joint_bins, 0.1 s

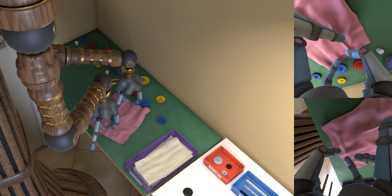R joints -74 -3 22 77 1 -76 93, 334 68 818, -2 -2 -100, 75 -66 0, 23, tips 0 -21 177, 140 0 163, 0 21 177, -145 0 159. L joints 46 -2 -54 75 -2 -74 -44, 495 168 818, 0 1 -100, -60 80 1, 29, tips 0 24 179, 146 0 158, 0 -24 179, -143 0 160. Torso joints 723. Base. Camera 21 -1018 2297, 29 59 -75, 91 -41 3

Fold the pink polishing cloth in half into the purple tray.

128 128 128 128 128 128 127 18 128 127 129 128 128 128 128 130 129 127 128 127 127 130 127 127 130 127 128 38 128 128 128 128 128 128 128 128 128 128 128 128 128 128 128 128
